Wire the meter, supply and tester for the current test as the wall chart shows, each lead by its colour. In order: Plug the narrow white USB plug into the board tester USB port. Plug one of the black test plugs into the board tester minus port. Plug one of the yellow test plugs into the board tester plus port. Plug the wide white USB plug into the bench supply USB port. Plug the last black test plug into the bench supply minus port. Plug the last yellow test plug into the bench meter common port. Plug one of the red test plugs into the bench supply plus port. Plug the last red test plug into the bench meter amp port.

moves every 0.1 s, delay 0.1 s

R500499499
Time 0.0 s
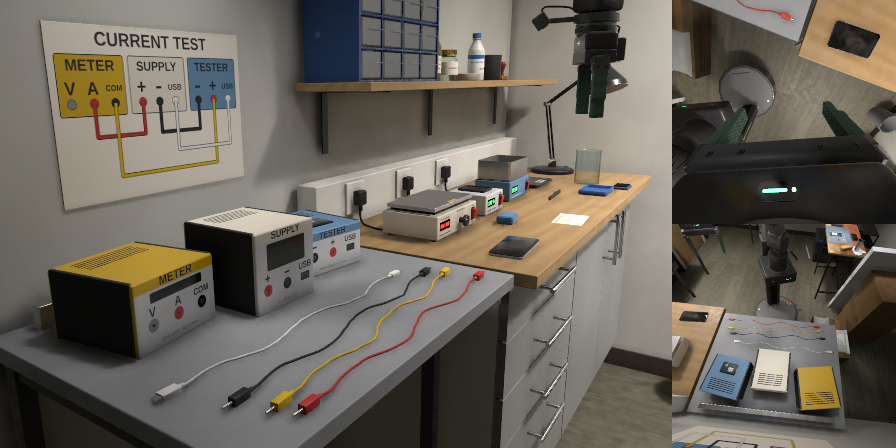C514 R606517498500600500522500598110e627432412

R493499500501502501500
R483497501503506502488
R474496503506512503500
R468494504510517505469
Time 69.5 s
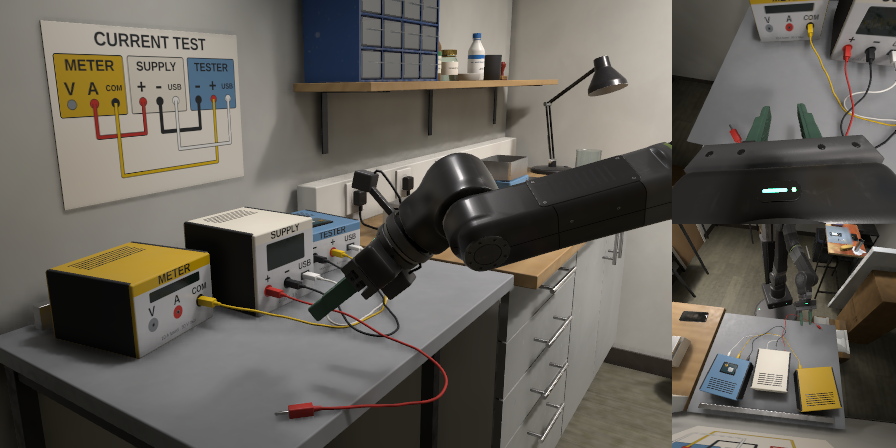C514 R492573422430567525534500594038e618503391

R495517449500492500500
R496518460499494500500
R497517472499496500500
R499510486
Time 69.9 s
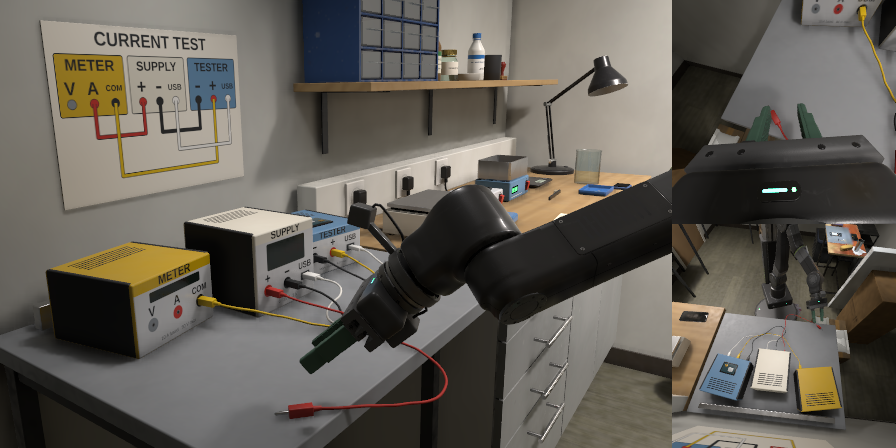C514 R490579400428567518524500597038e616504388

R500503496500499500500
hold
hold
hold
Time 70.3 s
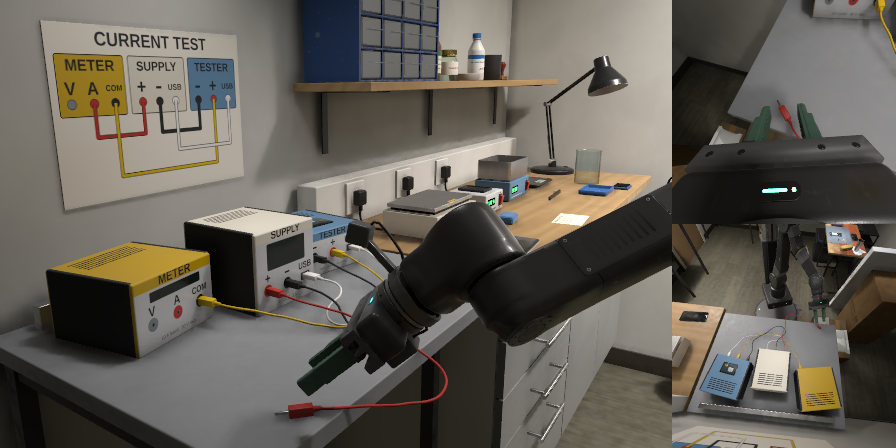C514 R490582397428567516522500598038e615504387

hold
hold
R500499501
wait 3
R494512501
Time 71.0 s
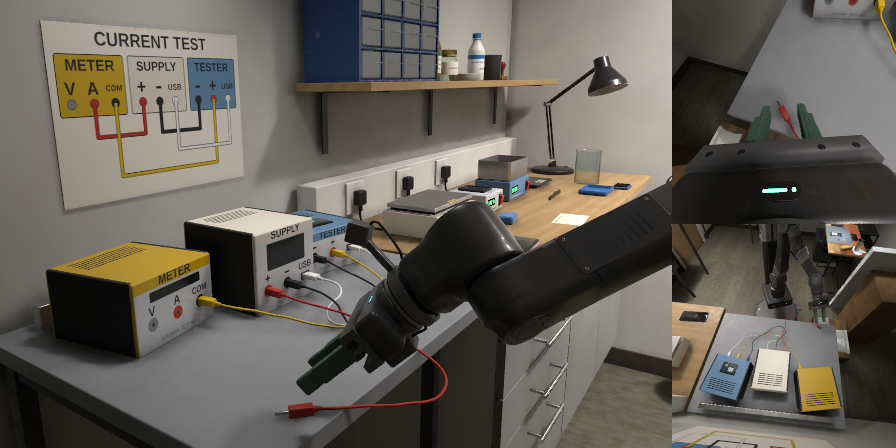C514 R490582397428567516522500598038e615504387

R489523502
R490525503
R496517502
R500509500
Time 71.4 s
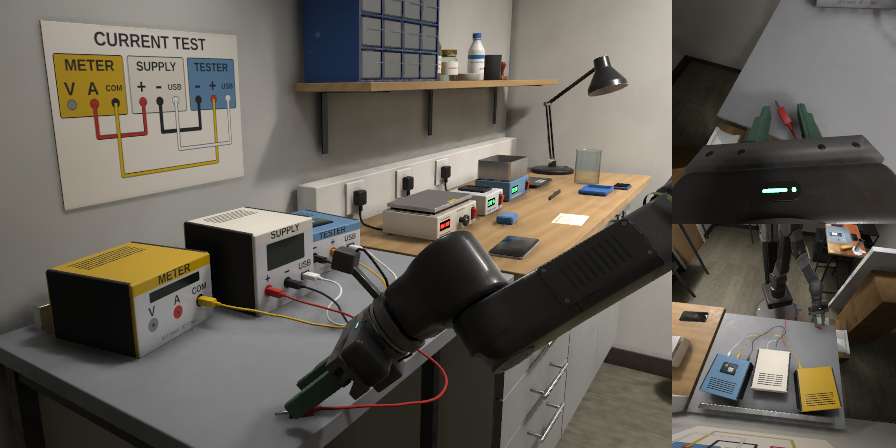C514 R486590398428567517522500598038e608505387

hold
hold
R501499501500500500462
hold
R500499500
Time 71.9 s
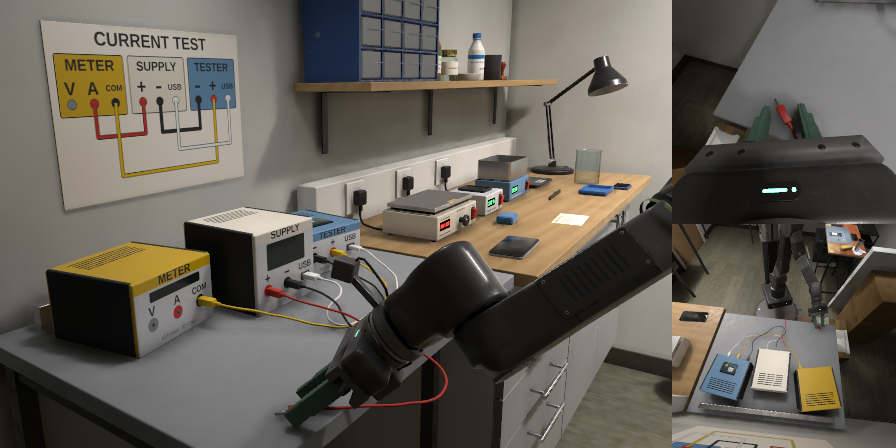C514 R486592398428567516522500598038e606506387

hold
hold
hold
hold
hold
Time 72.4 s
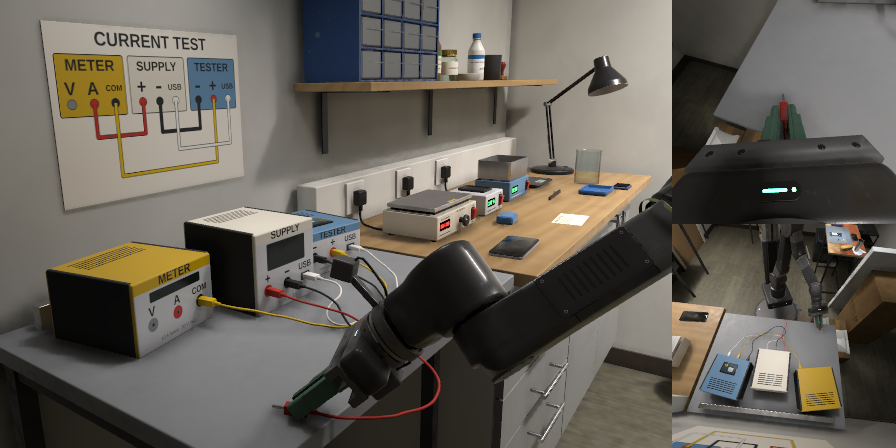C514 R486592398428567516522500598011e606506387

R496490507500501501500
R490481516500502501500
R483478526500503500500
R477480534500505500500
R474485539500506500500
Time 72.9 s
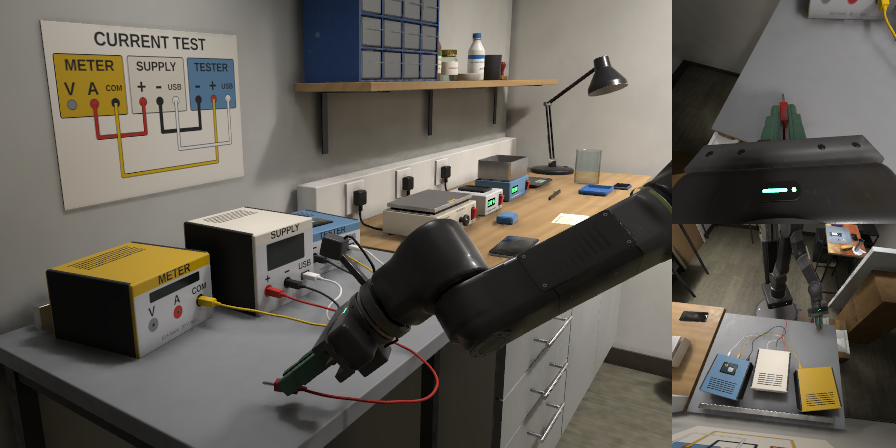C514 R482586404428567518524500597011e605506388

R474490542500506500500
R474495543500506500500
R473498543501506500500
R473500542501506500500
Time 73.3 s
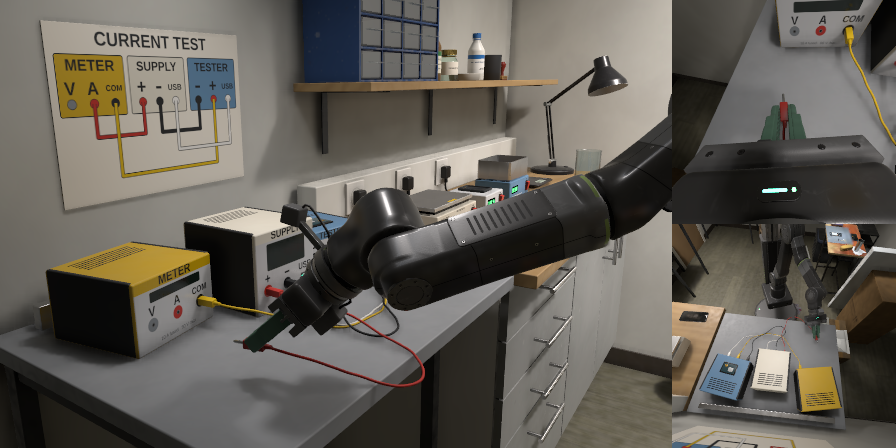C514 R470582421430567524532501595011e595510391

R472501540500505501500
R470501538500505501500
R469502536501505501500
R473503527501504501500
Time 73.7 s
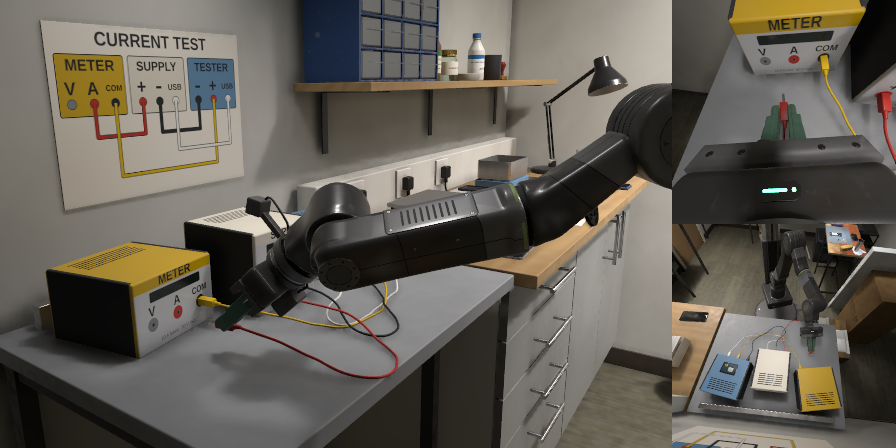C514 R457582439432567529540500592011e581517397

R480502518
R489500508
R497499502500500500500
hold
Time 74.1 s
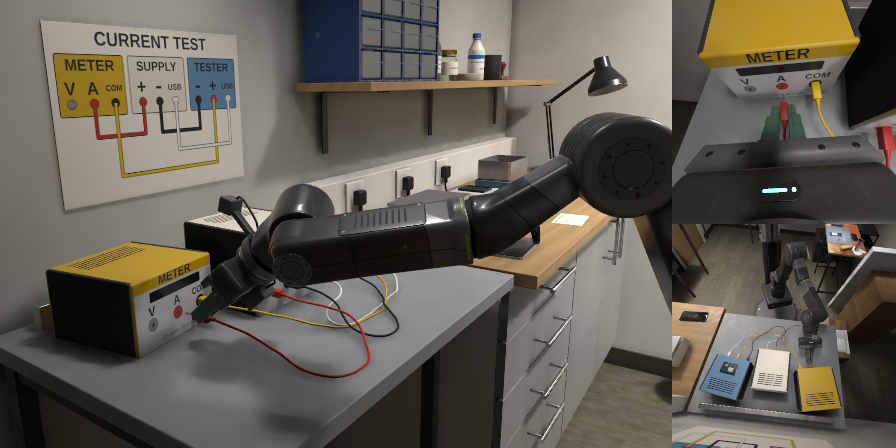C514 R448584448433567532543500590011e572523400

hold
R501500500
hold
R499499501
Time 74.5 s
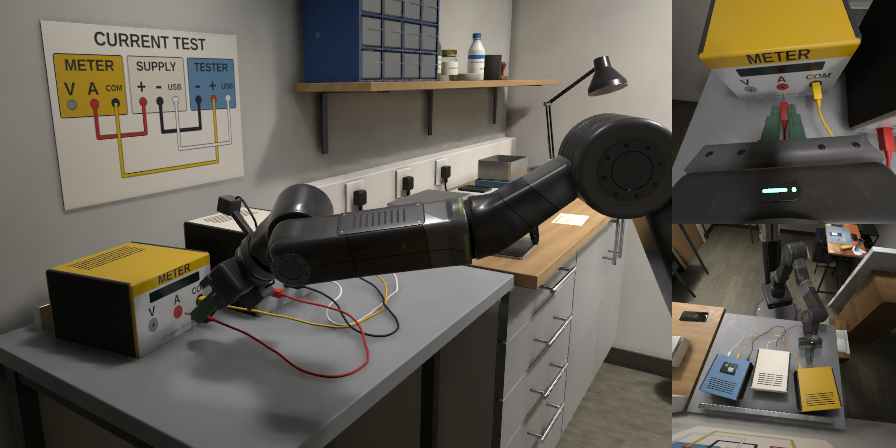C514 R448584447433567532543500590011e572523400

R497499502499500499500
R495499502
R494499503
R494499503
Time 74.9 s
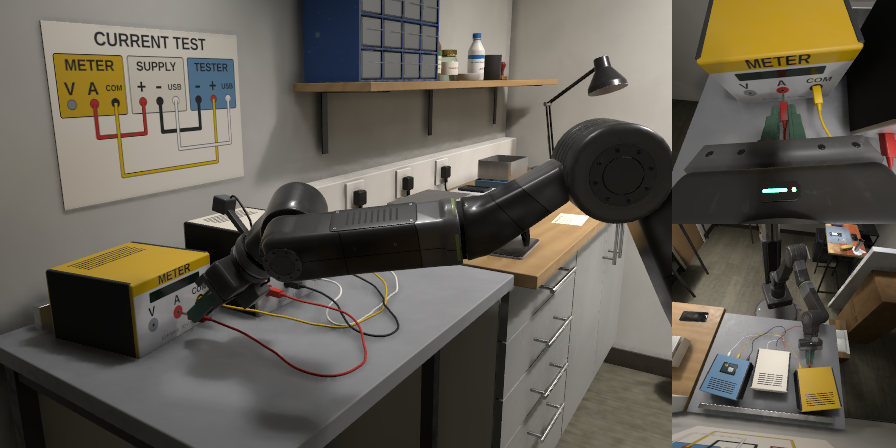C514 R446584448434568531543500590011e570525401

R494499503500500500500
R493499503
R492500504
R491500505
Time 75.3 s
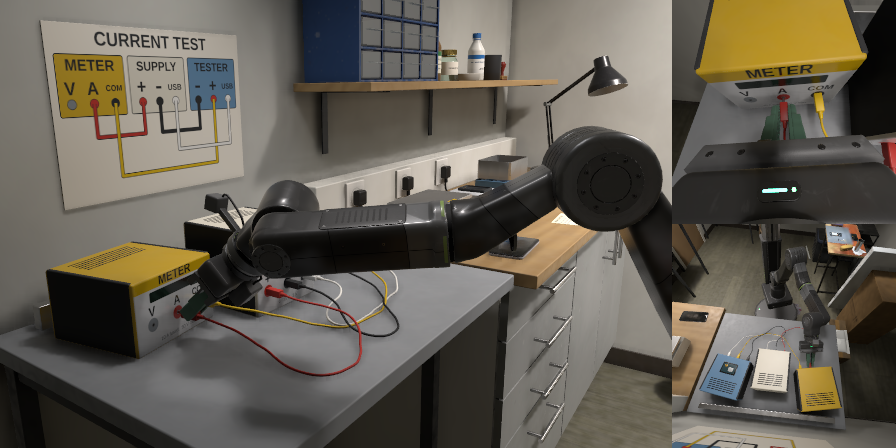C514 R443583450434568531543500590011e568527401

R491500505
R491500505
R494500503
hold
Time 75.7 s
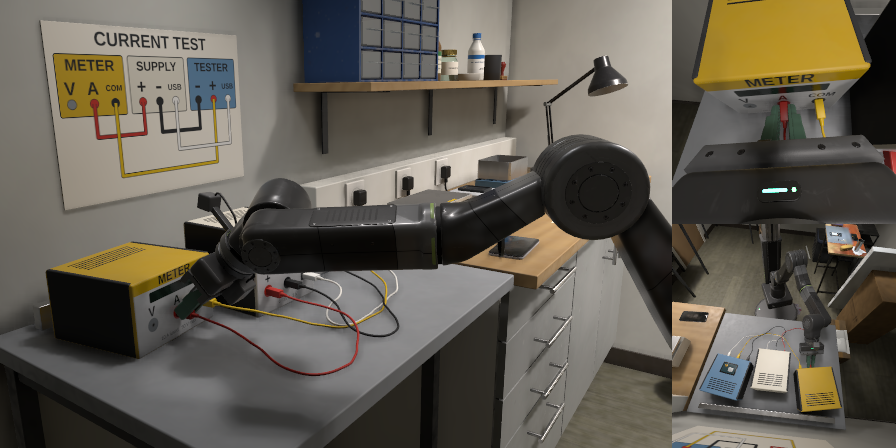C514 R441583450435569531543500590011e565529402

hold
R498500501
R500500500501500502516
R501500500
hold
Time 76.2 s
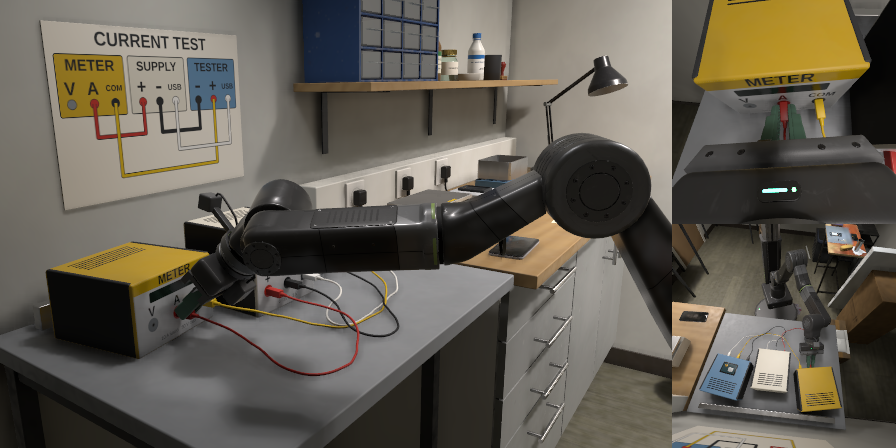C514 R441583450434568532543500590011e566529402

R500500500500500500500
hold
R501499500
hold
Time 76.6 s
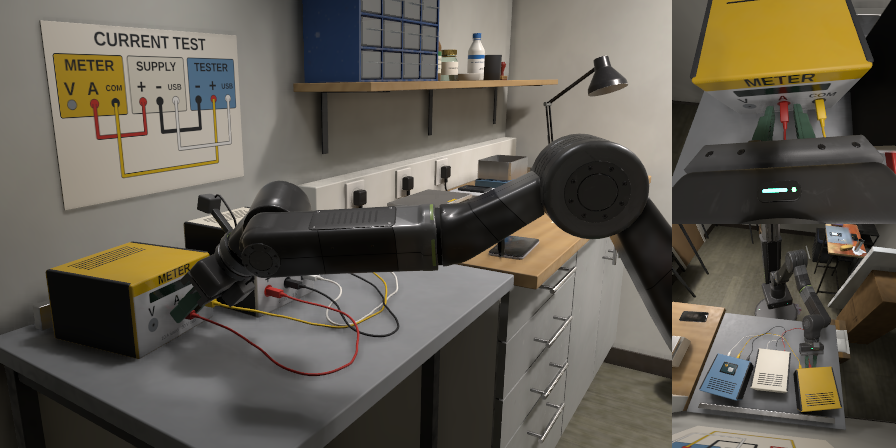C514 R441584451434568531543500590027e565529402

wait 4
R501499499
hold
hold
hold
R507489497
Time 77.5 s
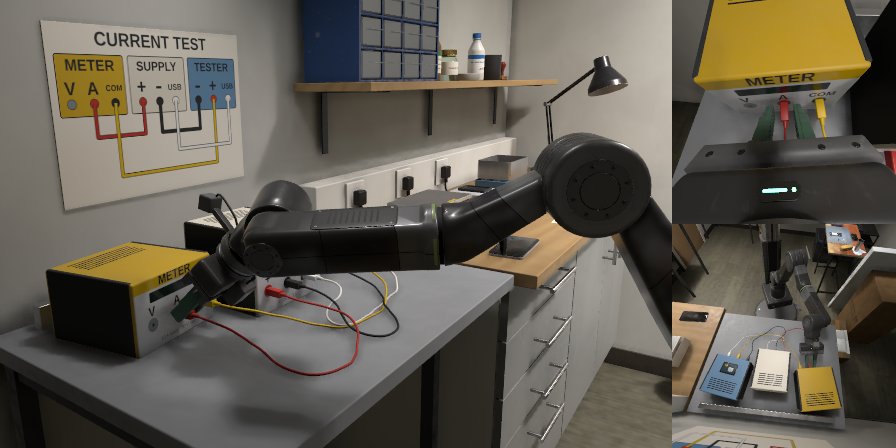C514 R441584450434568532543500590027e566529402

R514478493500500500540
R523469489499500499540
R529467486499500498540
R533467484499500498537
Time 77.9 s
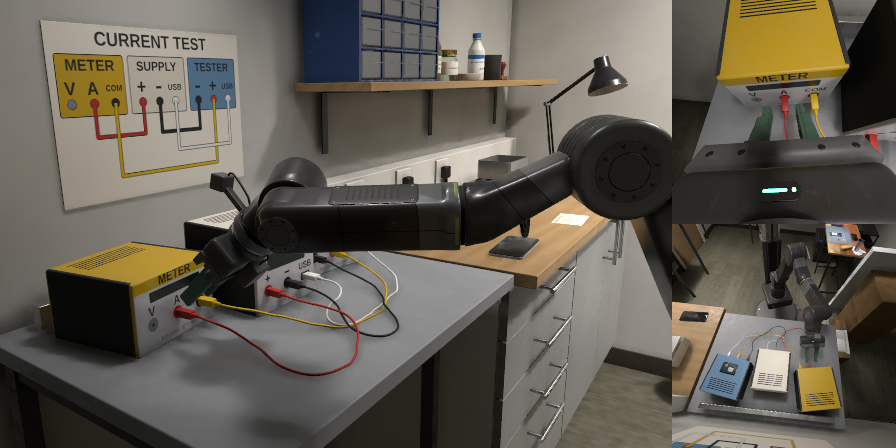C514 R448574447435569531543500590044e572524400

R535469484
R536471483499500498500
R536473483
R530479486
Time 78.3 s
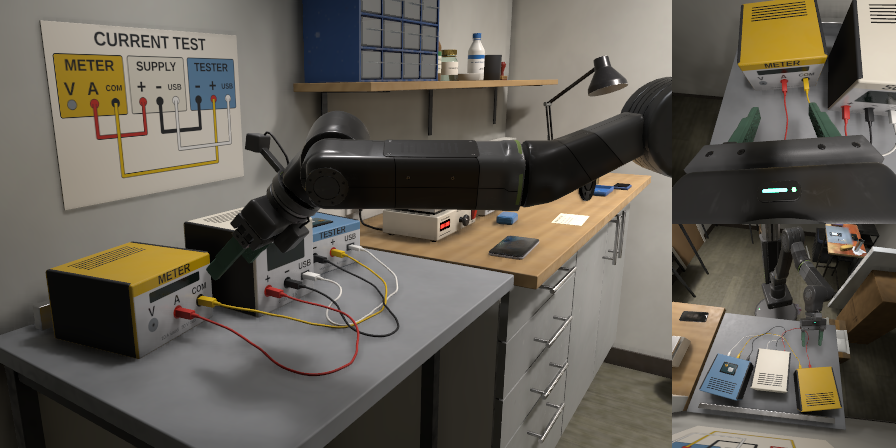C514 R463561440436571530543500590070e587514396

R522485490500500499500
R511493495
R504497498
hold
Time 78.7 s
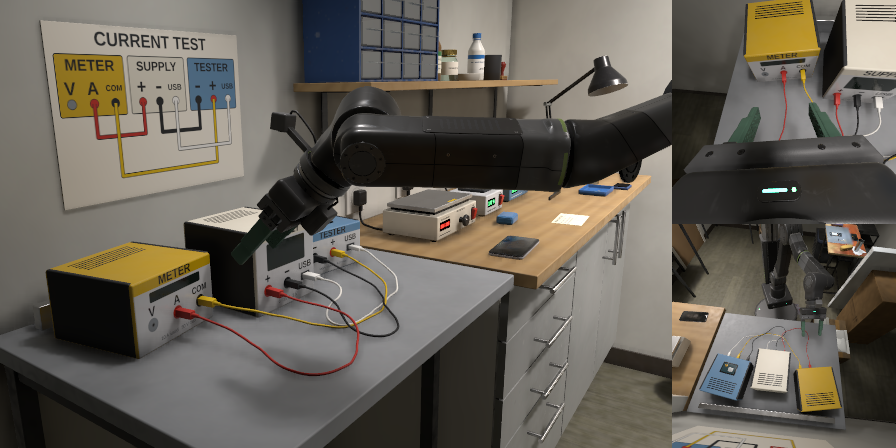C514 R470556436437572530543500590070e596510394

hold
hold
hold
hold
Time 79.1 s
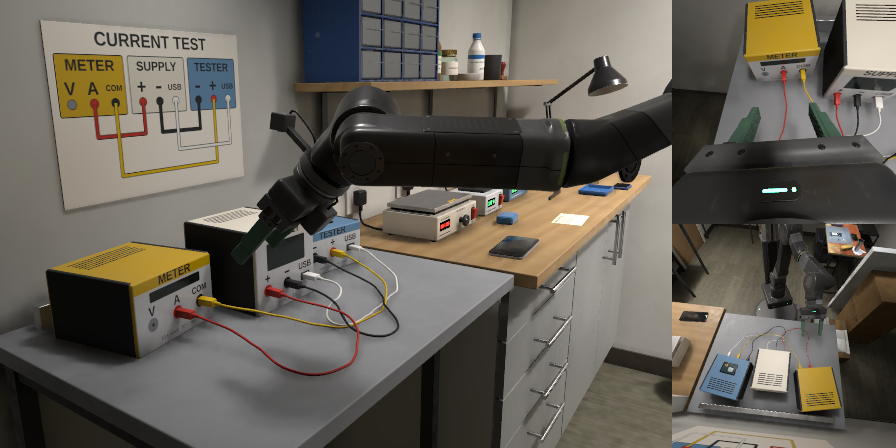C514 R470556436437572530543500590070e596509394

hold
hold
hold
hold
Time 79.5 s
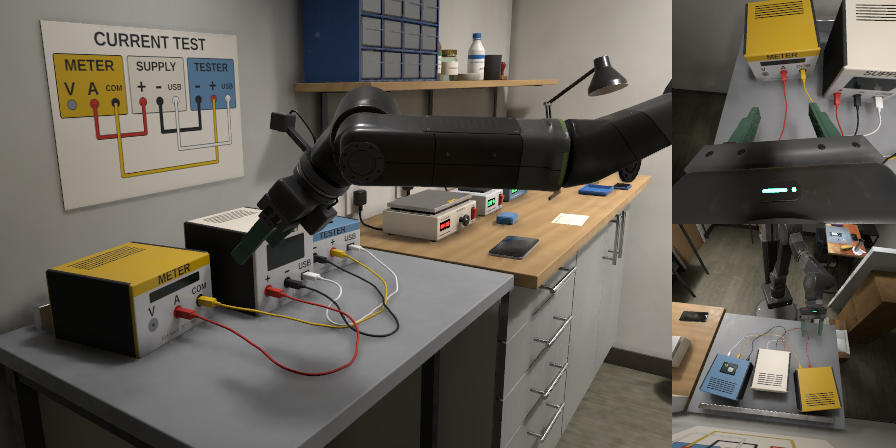C514 R470556436437572530543500590070e596509394

done
